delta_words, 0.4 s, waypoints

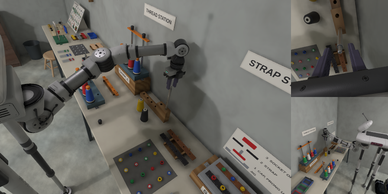R 185 543 710, -1 100 0, 84 1 54, 35. Base. Camera 830, 5 67 74, 100 -8 0

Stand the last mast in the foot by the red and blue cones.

R down 53 tipaway 0 B500500500
